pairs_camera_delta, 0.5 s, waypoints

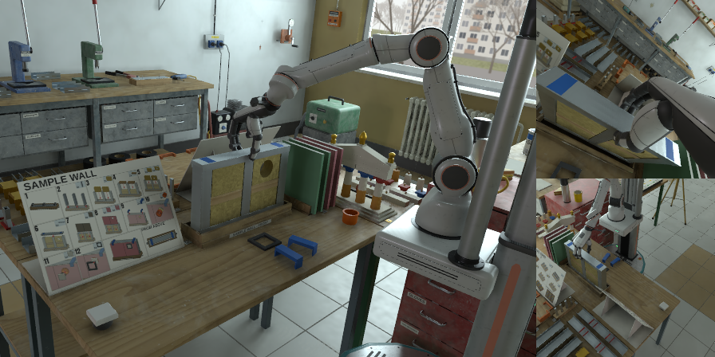R -78 -90 1543, -9 93 36, -71 -31 64, 49, tips 21 30 177, 34 101 178, 9 101 178, -14 60 80, -31 59 72. Base. Camera 759, 9 -93 -36

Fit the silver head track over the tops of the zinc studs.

position x=+1 y=+2 z=+2 rotation rx=-0.3 ry=+0.1 rz=+0.9 grip=-15 thumb thumb_x=+2 thumb_y=+19 thumb_z=-4 index index_x=-1 index_y=-11 index_z=-2 middle middle_x=+0 middle_y=-8 middle_z=-2 ring ring_x=+0 ring_y=+0 ring_z=+0 little little_x=+1 little_y=+0 little_z=+1 | base forward=+0 left=+0 turn_left=+0.0
